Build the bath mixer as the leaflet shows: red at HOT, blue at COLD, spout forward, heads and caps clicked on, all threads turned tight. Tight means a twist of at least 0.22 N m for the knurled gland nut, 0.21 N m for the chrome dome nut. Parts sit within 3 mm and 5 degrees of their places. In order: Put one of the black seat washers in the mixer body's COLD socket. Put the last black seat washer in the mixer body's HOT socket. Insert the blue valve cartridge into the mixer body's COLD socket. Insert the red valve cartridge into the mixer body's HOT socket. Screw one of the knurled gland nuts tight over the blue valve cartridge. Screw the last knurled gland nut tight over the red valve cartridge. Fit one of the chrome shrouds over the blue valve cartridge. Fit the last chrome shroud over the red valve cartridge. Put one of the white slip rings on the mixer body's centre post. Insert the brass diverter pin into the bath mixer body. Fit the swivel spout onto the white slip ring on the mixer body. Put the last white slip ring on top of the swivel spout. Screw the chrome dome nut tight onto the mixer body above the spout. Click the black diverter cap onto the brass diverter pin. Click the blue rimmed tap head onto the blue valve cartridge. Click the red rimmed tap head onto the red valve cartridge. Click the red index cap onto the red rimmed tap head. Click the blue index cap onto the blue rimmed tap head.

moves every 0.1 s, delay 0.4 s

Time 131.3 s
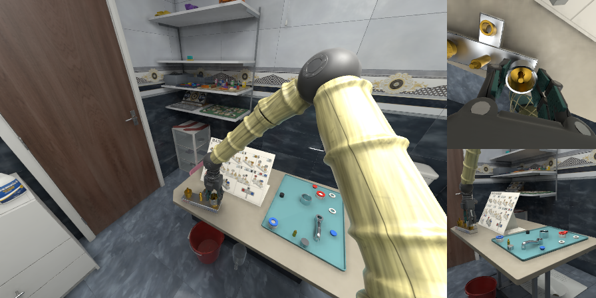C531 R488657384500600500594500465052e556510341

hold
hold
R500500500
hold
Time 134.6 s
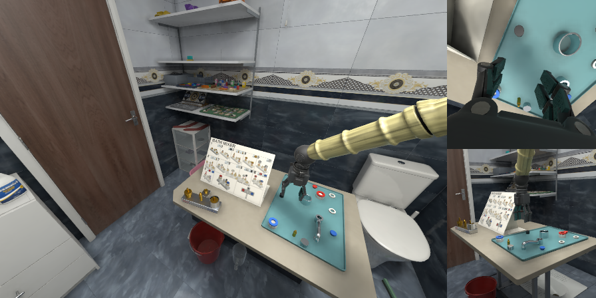C531 R590645384499600500594501465070e633507306

R518518508e504513507
R506513503e500507506
R500507501e498502504
R499504500e498501503
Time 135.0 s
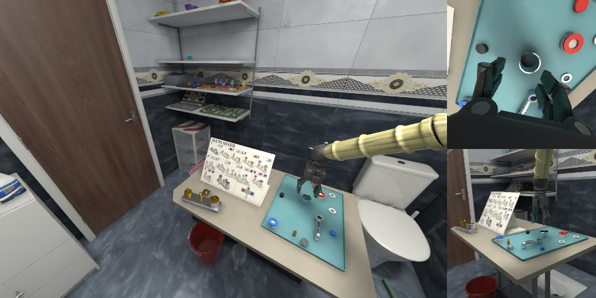C531 R614652392499600499594501465070e644519303

Re499500501
hold
hold
hold
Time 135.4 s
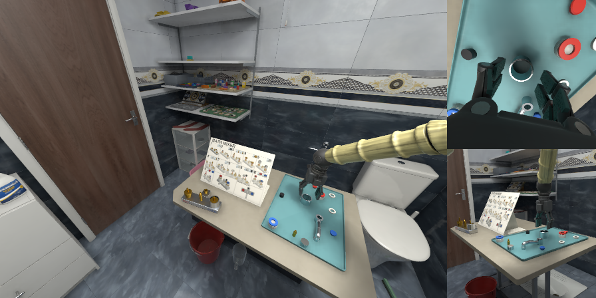C531 R616656393499600500594500465070e645522305

R499499500
hold
R498499500
hold
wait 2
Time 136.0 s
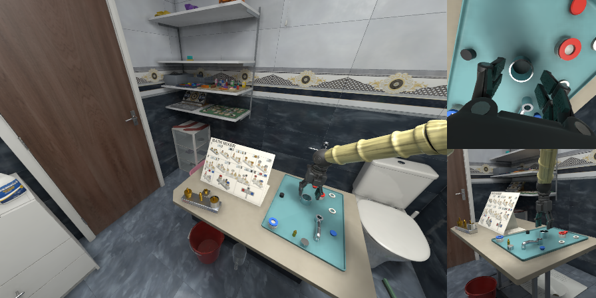C531 R616657393500600500594500465070e644522305

R499508500
R499517500
R499521500
R499519500e500510508
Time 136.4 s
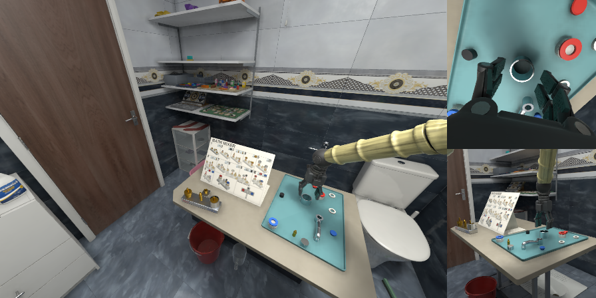C531 R616656393500600500594500465070e644521305

R499513500e501508505
R499508500e500505503
R499503500
hold
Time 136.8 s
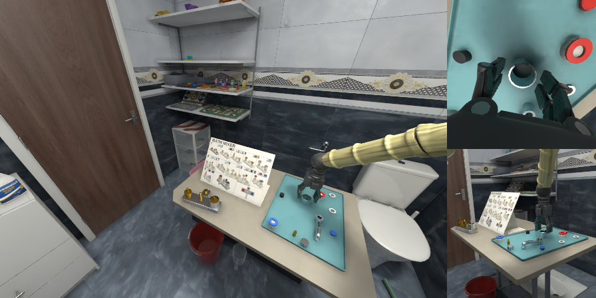C531 R615663393500600499594500465070e643524308

R500499499
hold
hold
hold
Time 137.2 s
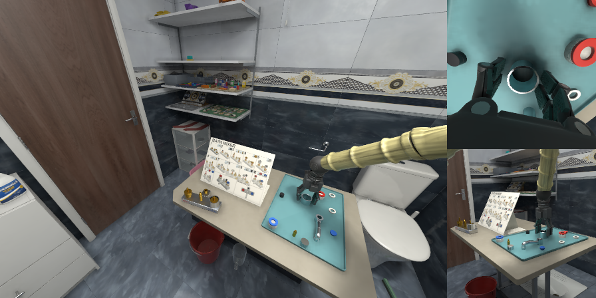C531 R615667393500600500594500465070e643526310

R499500500500500499473
R500500500
R500499500500500500500
hold
hold
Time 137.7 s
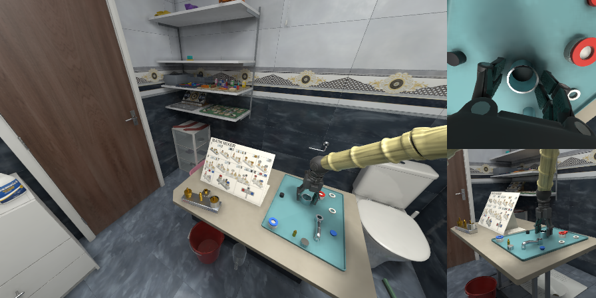C531 R615667393500600500594500465070e643526310

hold
R499491500
R499477499
R497461498e504482482
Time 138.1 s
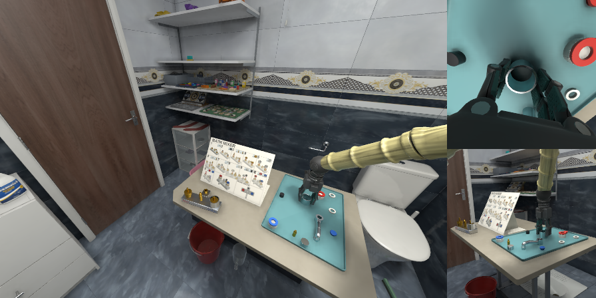C531 R615667393500600500594500465051e643526310

R494448497e504477477
R482448493e497473480
R463459487e488471488
R448474482e480472497
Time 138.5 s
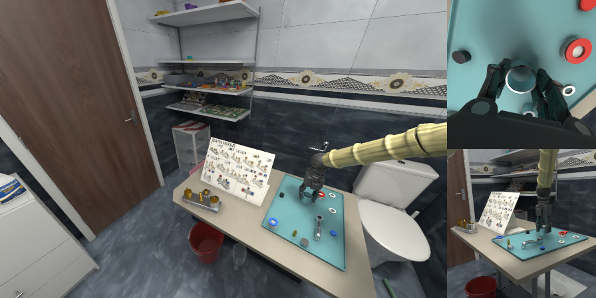C531 R615660393500600500594500465051e643524308

R441486479e476475504
R440494480e473480510
R439498482e470482515
R437500487e466485519
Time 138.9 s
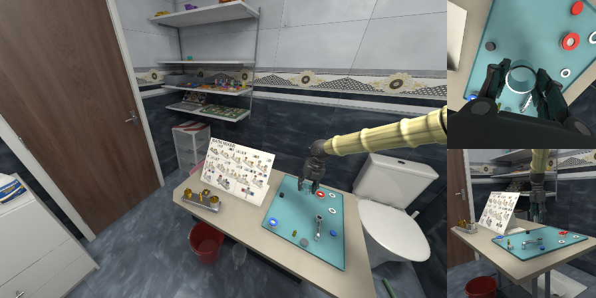C531 R604641389500600500594500465051e642513300

R436499492e463487521
R435499496e460490523
R435498500e458492524
R436499504e457495525
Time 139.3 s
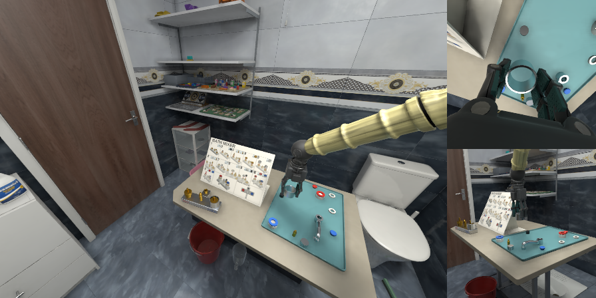C531 R579639381501600500594499465051e629503304

R436499508e456498525
R437499510e456501524
R437499512e456503523
R437499512e456505522
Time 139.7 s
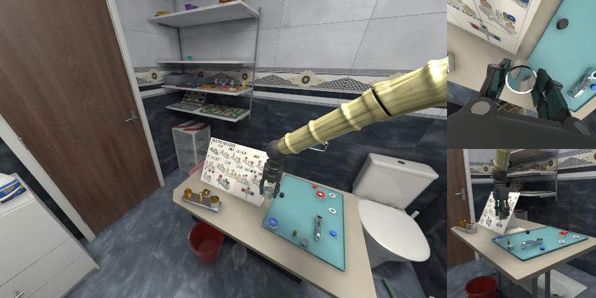C531 R551638380501600500594499465051e611497314

R437498513e455506520
R437499512e455507519
R437498512e455509517
R437499512e455511516
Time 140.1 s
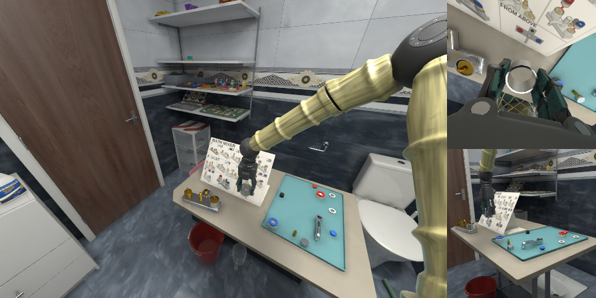C531 R525637385501600500594499465051e591497324

R437498513
R437499512
R437499512e456516512
R438502512
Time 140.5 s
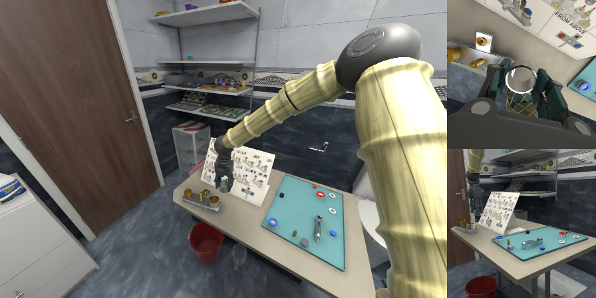C531 R494637390501600500594499465051e566502334

R439506512
R447514510e459525511
R461524507e470527511
R479526505e481522509
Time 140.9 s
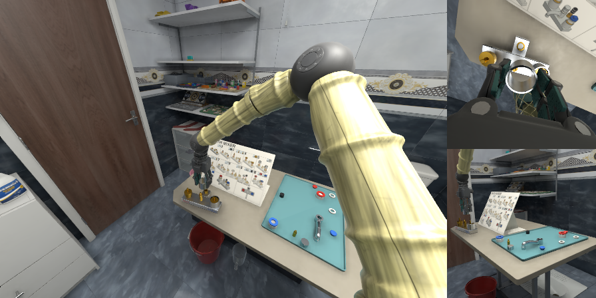C531 R470636395501600500594499465051e551506338

R493521503e491514506
R500513501500500501500e497507503
R501507500
R501503500
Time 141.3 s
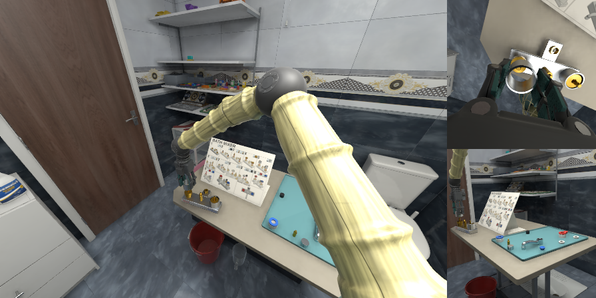C531 R450645399501600500594499465051e531519344

R501501500
hold
hold
hold
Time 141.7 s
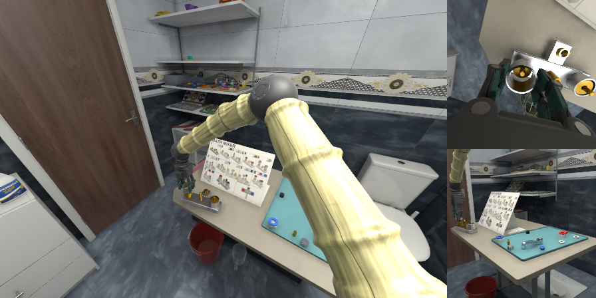C531 R449649399500600500594500465051e530521345

hold
hold
R501500499
hold
R500500500
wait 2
R500502500
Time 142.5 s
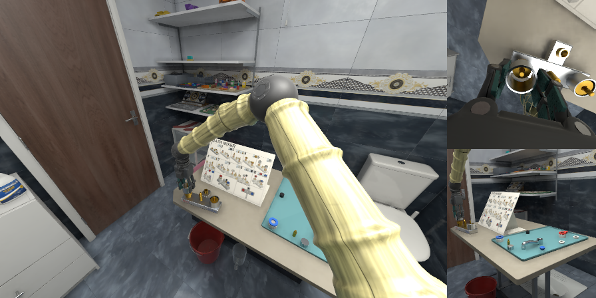C531 R450649399500600500594499465051e530521345

R500504500
R500510500
R500516500
R500519499
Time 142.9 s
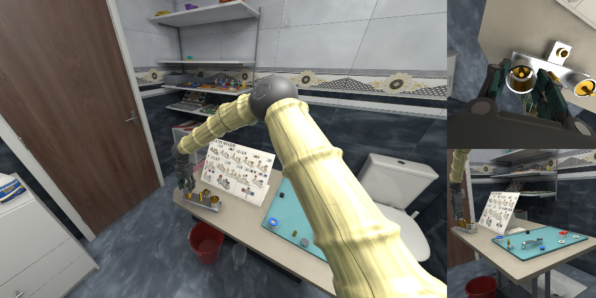C531 R450650399500600500594500465051e530521345

R500517499501500500500
R500513499
R499509500e501508504
R500504500e503505503
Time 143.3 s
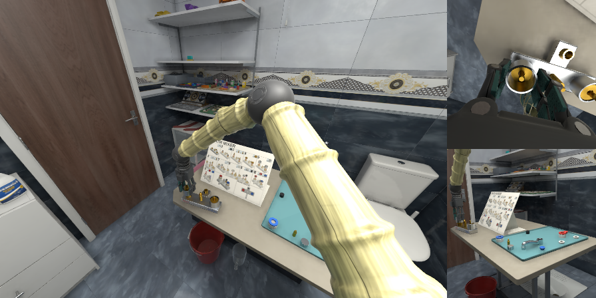C531 R450655399500600499594499465051e529524346

Re501501501
hold
hold
R500500500500500500512
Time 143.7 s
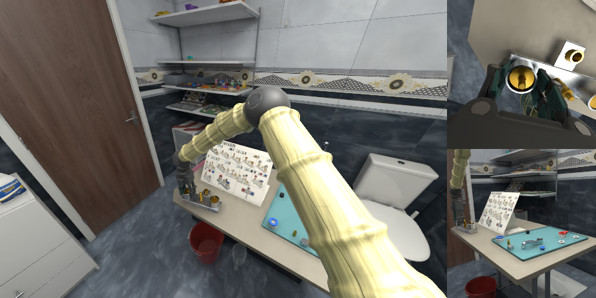C531 R450660399500600500594500465051e527527347

hold
hold
hold
R499497500
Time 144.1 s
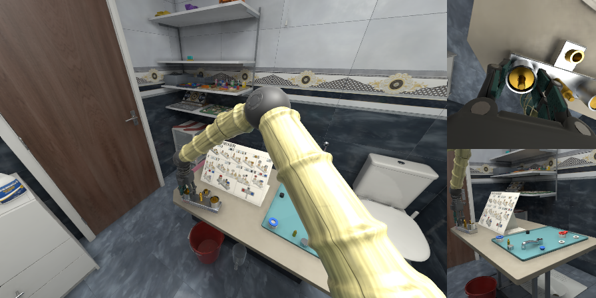C531 R450660399500600500594500465051e528527347

R500485500
R503471499
R515461497
R531459495e533468489
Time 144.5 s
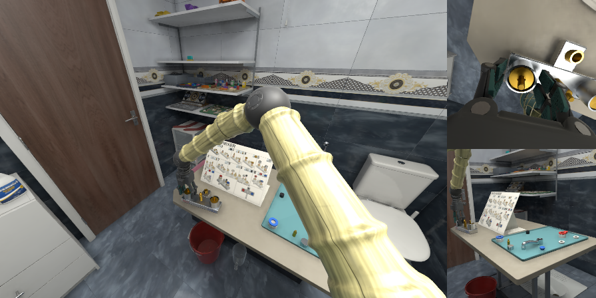C531 R450660399500600500594500465064e528527347

R548470493e544471490
R559484491e548475490
R562493490e548480490
R562496489e548483489
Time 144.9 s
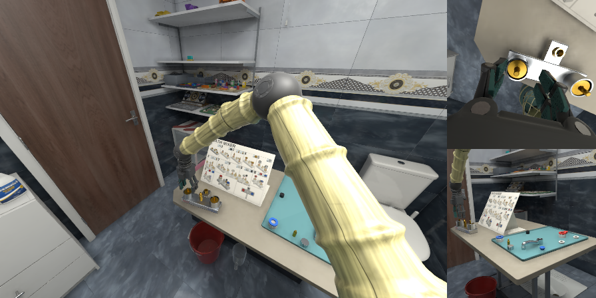C531 R454647398500600501594500465064e532520344

R563499489e547486489
R564500490e547488488
R563500490e546489486
R563501489e546491485
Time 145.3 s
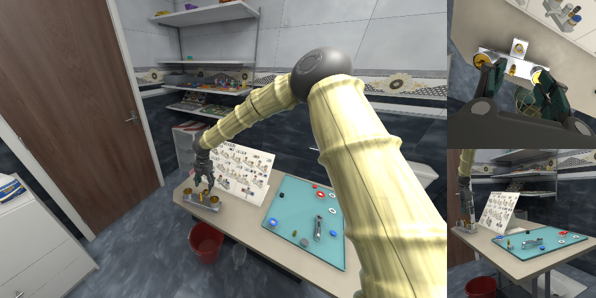C531 R482640394500600501594500465064e556506338

R562500489e545492483
R562500490e545494482
R563499490e546495480
R563500490e546497478
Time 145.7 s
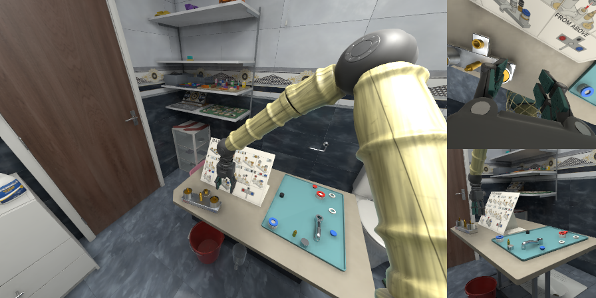C531 R506640390499600500594501465064e572502334

R563500491e545499477
R564501491e545501476
R564500492e544503475
R563502493e543505474
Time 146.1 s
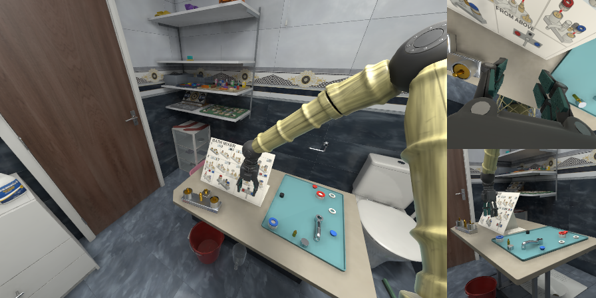C531 R533641385499600500594501465064e593499326

R563502495e542507474
R564502496e540509474
R563502497e538511473
R564503497e537513473
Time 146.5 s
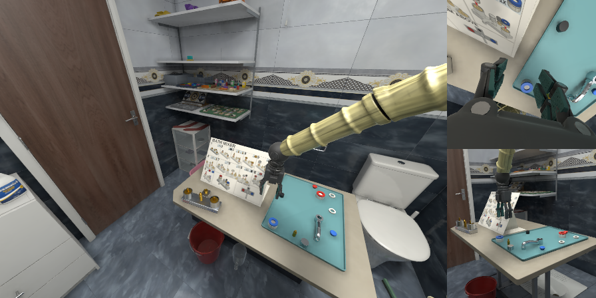C531 R564641381499600500594501465064e618501312

R564504498e534514474
R563504499e532515475
R563504499e530516475
R563505498500500498500e528517476
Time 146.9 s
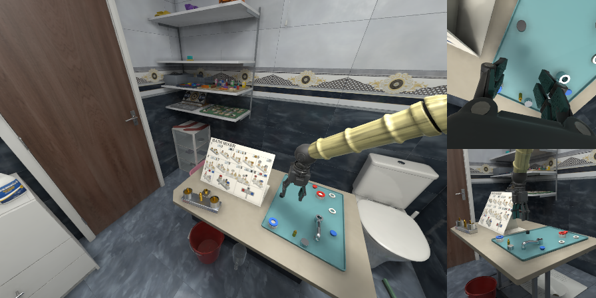C531 R588642379499600500594501465064e632504303

R563508499e526519478
R561511499e523520482
R553515499
R542518499
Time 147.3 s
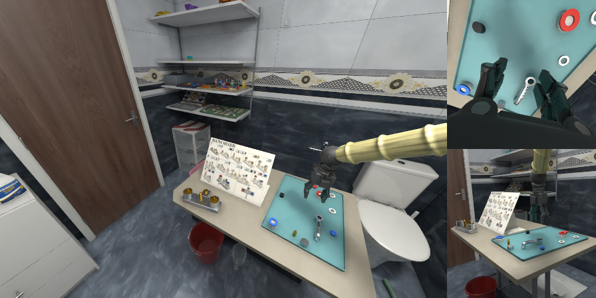C531 R616645378499600500594501465064e648511291

R525517500
R510513501
R502508501e502505502
R499504500e502504500
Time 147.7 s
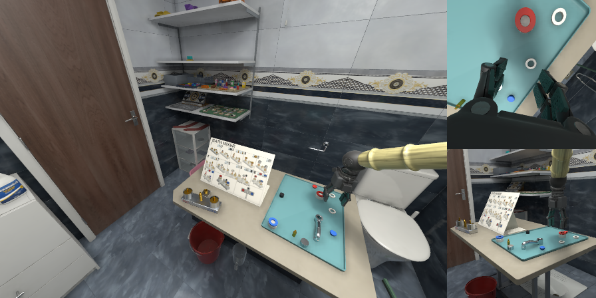C531 R640651378499600500594501465064e658521283

Re500501500
hold
hold
hold
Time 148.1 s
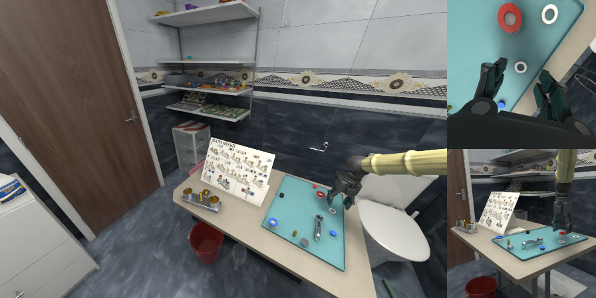C531 R645656378500600500594500465064e660525283

hold
hold
hold
R498499500
hold
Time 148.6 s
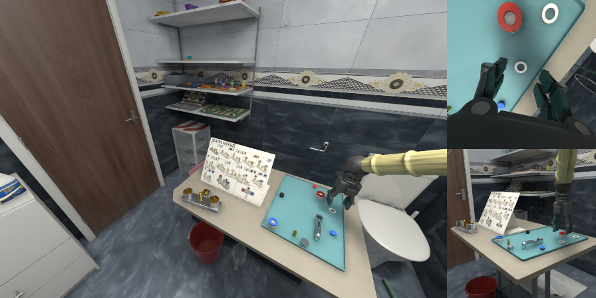C531 R645656378500600500594500465064e660525284

hold
hold
R499511499500500500485
R498522499
R498527499
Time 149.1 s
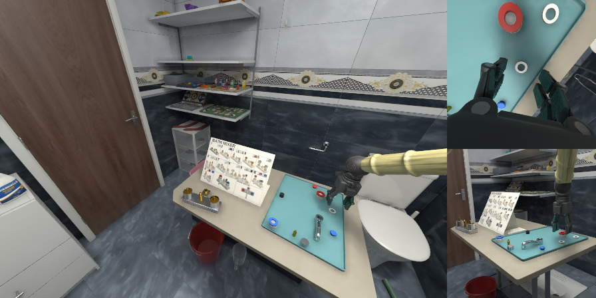C531 R644656378500600500594500465064e660525284

R498525500e501512510
R499519499e502511507
R499511499
R499504500
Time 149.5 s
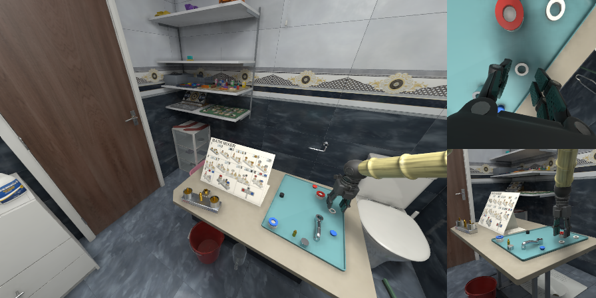C531 R644662377500600500594500465049e660526286

hold
hold
hold
hold
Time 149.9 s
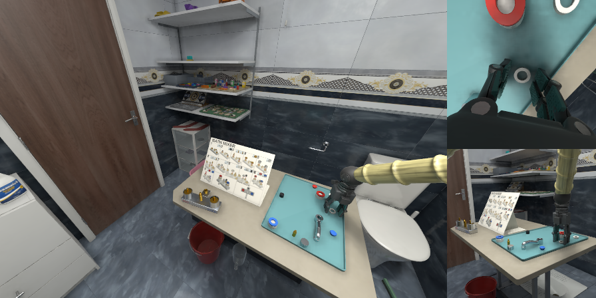C531 R644670377500600500594500465049e660531290

R500500500500500500472
hold
hold
hold
hold
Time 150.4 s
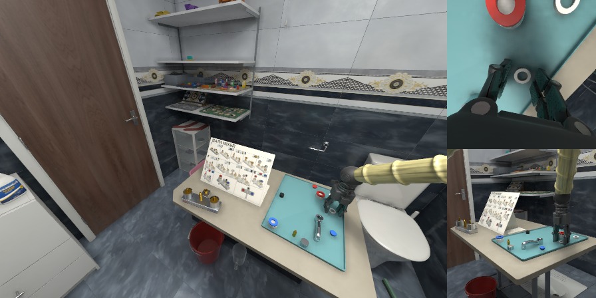C531 R644670377500600500594500465048e660531290

hold
R499491500
R499477500
R497460499e501482481
R492447499e499477478
